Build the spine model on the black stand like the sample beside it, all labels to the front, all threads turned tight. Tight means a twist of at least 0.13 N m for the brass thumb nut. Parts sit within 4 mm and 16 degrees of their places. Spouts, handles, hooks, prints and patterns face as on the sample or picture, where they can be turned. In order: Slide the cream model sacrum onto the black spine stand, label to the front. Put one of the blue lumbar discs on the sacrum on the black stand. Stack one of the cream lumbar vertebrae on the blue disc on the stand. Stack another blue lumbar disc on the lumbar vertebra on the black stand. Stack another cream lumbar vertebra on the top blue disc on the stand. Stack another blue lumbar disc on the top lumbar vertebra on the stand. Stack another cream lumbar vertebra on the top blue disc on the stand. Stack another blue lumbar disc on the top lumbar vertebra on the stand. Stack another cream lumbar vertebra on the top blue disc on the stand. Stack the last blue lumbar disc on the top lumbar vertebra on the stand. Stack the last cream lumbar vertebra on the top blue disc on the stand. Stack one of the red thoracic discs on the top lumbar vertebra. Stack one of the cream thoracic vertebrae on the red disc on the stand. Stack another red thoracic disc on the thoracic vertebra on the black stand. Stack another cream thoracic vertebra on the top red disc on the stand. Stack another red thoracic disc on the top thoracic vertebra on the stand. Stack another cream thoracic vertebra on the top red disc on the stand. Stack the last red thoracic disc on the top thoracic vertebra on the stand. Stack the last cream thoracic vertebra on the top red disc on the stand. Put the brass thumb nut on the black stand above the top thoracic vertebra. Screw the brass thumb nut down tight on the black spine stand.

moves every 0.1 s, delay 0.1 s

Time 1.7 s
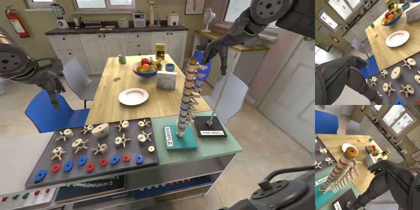C539 R549542355500600500459500591081t513490603i518589604m503590605r489590602l476588586e609518282 L422558331500600500541500409081t513510603i518411604m503410605r489410602l476412586e395512242 E476539

hold
hold
hold
R500497499 L500498499
R500492499e499492500 L500492498e500493501
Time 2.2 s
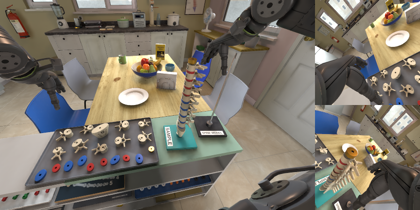C539 R549542354500600500459500591081t513490603i518589604m503590605r489590602l476588586e609518281 L422558331500600500541500409081t513510603i518411604m503410605r489410602l476412586e395512242 E476539

R500484498e499483500 L500484498e500484501
R500475498e499475500 L500474498e500476500
R499467498e498469500 L499467498e501472500
R499467498e498469501 L499467499e501472501
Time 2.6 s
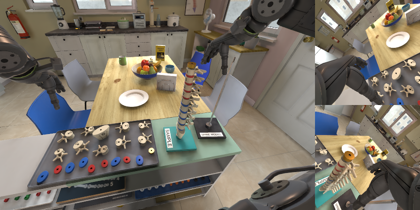C539 R549541354500600500459500591081t513490603i518589604m503590605r489590602l476588586e609519281 L422557330500600500541500409081t513510603i518411604m503410605r489410602l476412586e395513242 E476539

R499467499e498469501 L499468499e501472501
R499470499e499471501 L500470499e500472501
R500471499e500471501 L500472499e500472501
R500471498e500471501 L500471498e500471501
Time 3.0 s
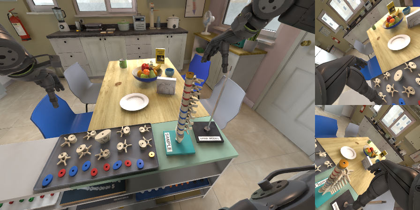C539 R549540354500600500459500591081t513490603i518589604m503590605r489590602l476588586e609518281 L422556331500600500541500409081t513510603i518411604m503410605r489410602l476412586e395513242 E476539

R500470498e500470500 L500470498e500471501
R500470498e499470500 L500470498e500471501
R500471498e499471501 L500471499e500472501
R499475498e501473501 L499476499e500473501
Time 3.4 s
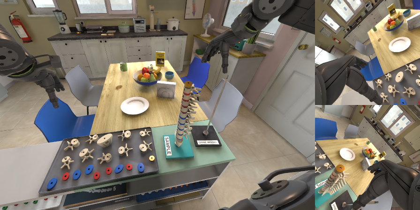C539 R549540354500600500459500591081t513490603i518589604m503590605r489590602l476588586e609519281 L422556331500600500541500409081t513510603i518411604m503410605r489410602l476412586e395513242 E476539

R499482498e501479501 L499483499e499478501
hold
hold
R500498499
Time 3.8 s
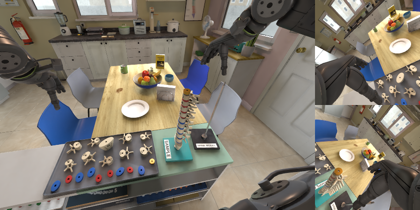C539 R549542354500600500459500591081t513490603i518589604m503590605r489590602l476588586e609519281 L422558331500600500541500409081t513510603i518411604m503410605r489410602l476412586e395513242 E476539

hold
L500498498
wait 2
B501502498
B503509492
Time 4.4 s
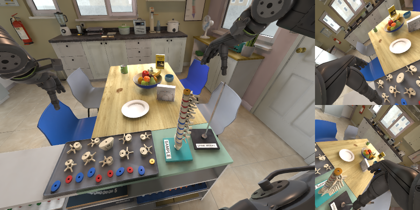C539 R549542354500600500459500591081t513490603i518589604m503590605r489590602l476588586e609518281 L422558331500600500541500409081t513510603i518411604m503410605r489410602l476412586e395512242 E476539

B507520483
B511532473
B515542465
B519551457
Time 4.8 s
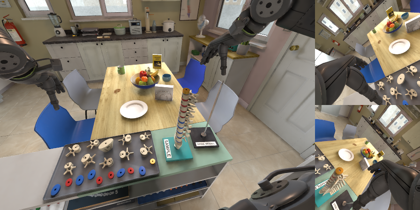C539 R548542354500600500459500591081t513490603i518589604m503590605r489590602l476588586e607518281 L421558330499600500541500409081t513510603i518411604m503410605r489410602l476412586e392512241 E476539

B522557451
B524562447
B525564446
B525564445
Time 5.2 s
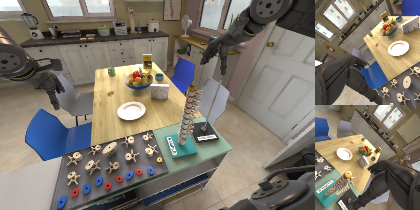C539 R548542354500600500459500591081t513490603i518589604m503590605r489590602l476588586e609518282 L422558331500600500541500409081t513510603i518411604m503410605r489410602l476412586e394512242 E476539

B524561447
B522557450
B519551456
B516544463
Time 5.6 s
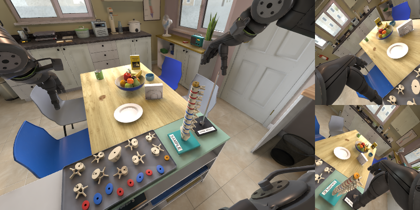C539 R549541354500600500459500591081t513490603i518589604m503590605r489590602l476588586e610518282 L422558331500600500541500409081t513510603i518411604m503410605r489410602l476412586e395512242 E476539

B512534471
B508523480
B504512490
hold
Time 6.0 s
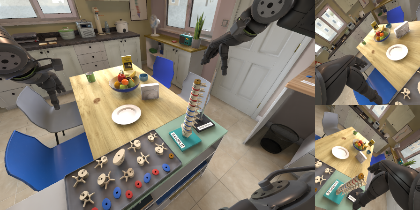C539 R549541354500600500459500591081t513490603i518589604m503590605r489590602l476588586e611518281 L422558330500600500541500409081t513510603i518411604m503410605r489410602l476412586e396512242 E476539

hold
hold
hold
hold
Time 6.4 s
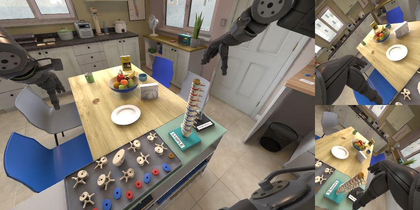C539 R549542354500600500459500591081t513490603i518589604m503590605r489590602l476588586e609518281 L422558330500600500541500409081t513510603i518411604m503410605r489410602l476412586e394512242 E476539

hold
hold
hold
hold
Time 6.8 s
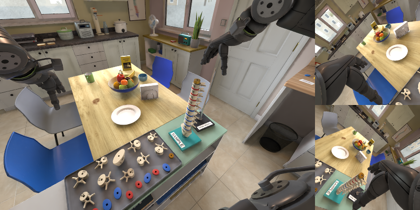C539 R549542354500600500459500591081t513490603i518589604m503590605r489590602l476588586e609518281 L422558331500600500541500409081t513510603i518411604m503410605r489410602l476412586e395512242 E476539

E511503
E534510
E557517
E565519
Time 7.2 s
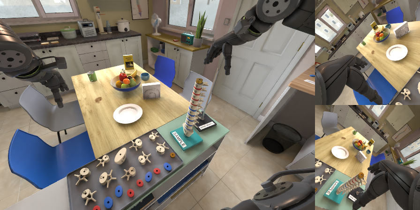C540 R554541352500600500463500593081t513490603i518589604m503590605r489590602l476588586e611518277 L426558334500600500537500407081t513510603i518411604m503410605r489410602l476412586e395512246 E478540

E551515
hold
hold
hold
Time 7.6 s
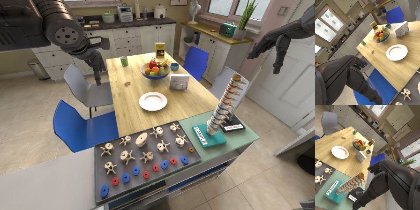C544 R580540338500600500485500599081t513490603i518589604m503590605r489590602l476588586e619517252 L452556349500600500516500401081t513510603i518411604m503410605r489410602l476412586e402511270 E491544

hold
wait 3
Rm500497500
Ri498500500m500480498r500487501l500496502
Ri496500500m501457483r500463494l502476506
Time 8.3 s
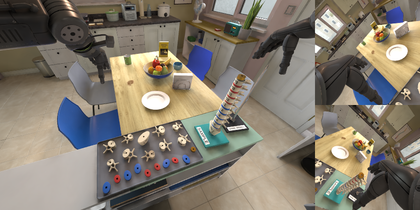C544 R582540337500600500486500599081t513490603i518589604m503588605r489590602l476588586e620517250 L453556349500600500514500401081t513510603i518411604m503410605r489410602l476412586e403510272 E492544

Ri496500500m502453463r502447471l505451493
Ri497500500m501470463r502459456l506450469
Rm501489477r502483463l504471462
Rr501497483l501493471
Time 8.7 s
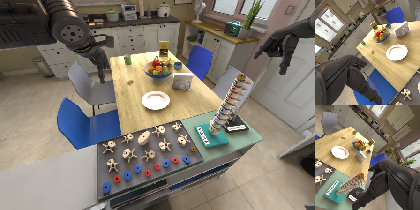C544 R582540337500600500486500599061t513490603i513589604m505538569r491534568l482533570e620517250 L453556349500600500514500401081t513510603i518411604m503410605r489410602l476412586e403510272 E492544

Rm500499495
Rt500501500i500499500r500499496l500501495
R493505499t500507501i500494501r500500496
R486512500500499501500t500509501i500491501
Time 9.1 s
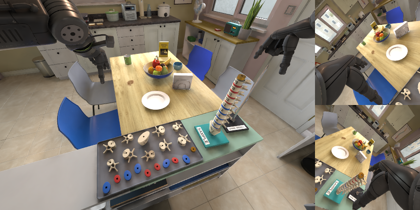C544 R582540337500600500486500599059t513490603i513588604m505537563r492534557l482533550e620517250 L453556349500600500514500401081t513510603i518411604m503410605r489410602l476412586e403510272 E492544

R474523500501497503500t500508501i500492501
R465531501503495505500t500506500i500493500
R456537501507491512500t500505500
R451540501512486519500t500509501i500490501
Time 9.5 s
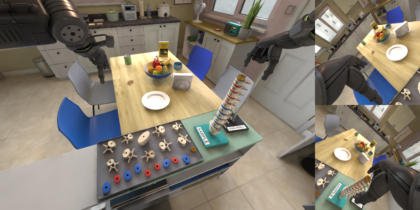C544 R574547338497600501483498599044t513500604i513577605m505537562r492534556l482533550e620517252 L453556349500600500514500401081t513510603i518411604m503410605r489410602l476412586e403510272 E492544

R453536500514484523500t500502500i500499500
R460529500514484524500
R466523500512485523500
R468521500512485522500e502612525
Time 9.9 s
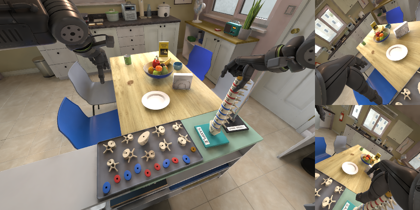C544 R560558339473596512470480593039t513504605i513575605m505537562r492534556l482533550e625533255 L453556349500600500514500401081t513510603i518411604m503410605r489410602l476412586e402510272 E492544

R463526501511483525500e489619526
R456534502511480530500
R451543503507479530500
R447550504502479527500
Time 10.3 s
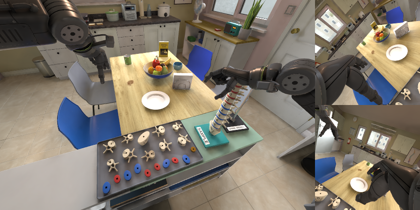C544 R547566340445582515461459583040t513503604i513575605m505537562r492534556l482533550e625568262 L453556349500600500514500401081t513510603i518411604m503410605r489410602l476412586e402510272 E492544

R445557504495483518500
R443564505489488509500
R441570506484496496500e464534529
R441576506482502486500e462527533
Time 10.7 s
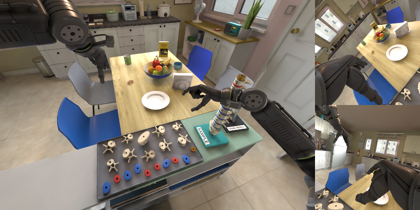C544 R529584341429570499456456578040t513503604i513575605m505537562r492534556l482533550e614591267 L453556349500600500514500401081t513510603i518411604m503410605r489410602l476412586e403510272 E492544

R440579505482509477500e456526537
R440581505483513471500e446528538
R441579506486516471500
R442576506489515474500
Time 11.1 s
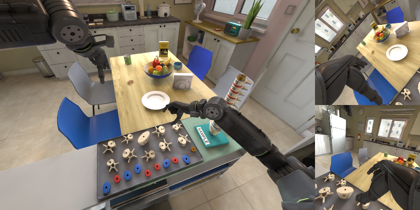C544 R511610343446583488454483587040t513503604i513575605m505537562r492534556l482533550e600600277 L453556349500600500514500401081t513510603i518411604m503410605r489410602l476412586e403510272 E492544

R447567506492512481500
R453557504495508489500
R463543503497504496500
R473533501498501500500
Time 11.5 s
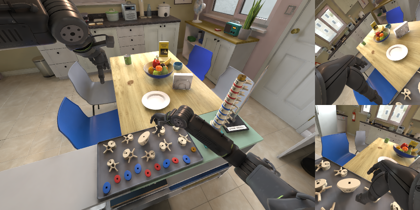C544 R495631344461591485463499593040t513503604i513575605m505537562r492534556l482533550e581609284 L454556349500600500514500401081t513510603i518411604m503410605r489410602l476412586e403510271 E492544

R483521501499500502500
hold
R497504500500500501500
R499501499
